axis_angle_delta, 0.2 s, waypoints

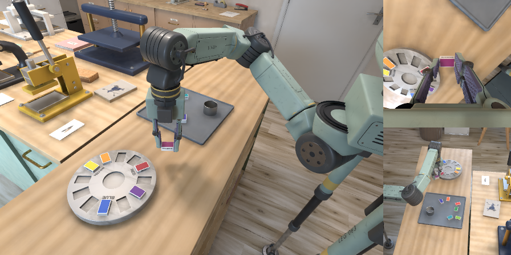R 605 183 77, 0 0 -100, -88 -48 1, 33. Base. Camera 382 518 466, 32 -69 -64, -89 -46 5

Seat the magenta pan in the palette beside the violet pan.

position: 0.3 4.9 -0.1; rotation: 0.54 -0.50 0.68 0.7; gripper: 3.1
base: 0.0 0.0 0.0
